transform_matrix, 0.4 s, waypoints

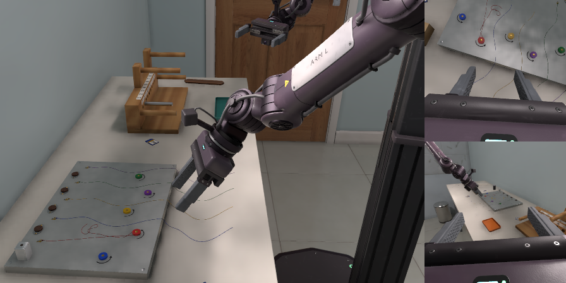R 327 -233 1039, 25 96 -7, 96 -25 10, 110. L 349 362 874, 54 27 -79, 45 -90 0, 66. Base. Camera 113 944 1327, 25 -84 -48, -96 -29 0
right matrix: -0.076 0.964 0.254 0.327 0.092 -0.247 0.965 -0.233 0.993 0.097 -0.070 1.039; gripper: 0.110
left matrix: 0.710 0.446 0.545 0.349 0.355 -0.895 0.270 0.362 0.608 0.002 -0.794 0.874; gripper: 0.066
base: 0.000 0.000 0.000

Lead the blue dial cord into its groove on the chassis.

right matrix: -0.077 0.964 0.254 0.327 0.093 -0.247 0.965 -0.233 0.993 0.097 -0.071 1.039
left matrix: 0.825 0.446 0.346 0.374 0.414 -0.895 0.168 0.375 0.385 0.004 -0.923 0.863; gripper: 0.028
